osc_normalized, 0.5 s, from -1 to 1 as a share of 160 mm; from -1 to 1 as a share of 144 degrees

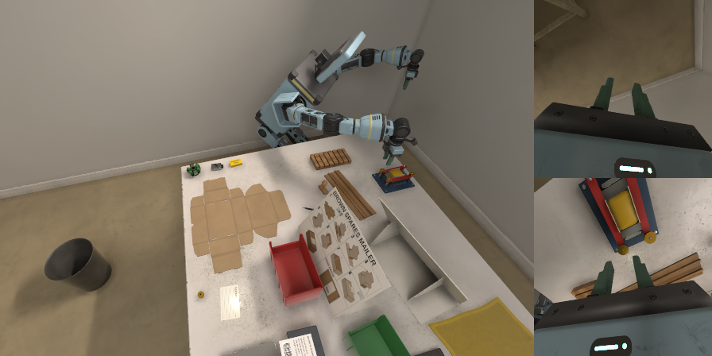R 680 -338 151, 1 0 -100, 52 -85 0, 34. L 637 467 149, 0 0 -100, -11 99 0, 34. Base. Camera 610 -1445 1107, -34 56 -75, 88 48 -3

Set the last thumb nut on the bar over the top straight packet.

[0.000, 0.002, 0.009, 0.000, 0.000, 0.000, 0.38, 0.000, 0.000, 0.000, 0.000, 0.000, 0.000, 0.39, -0.028, -0.024, -0.001]
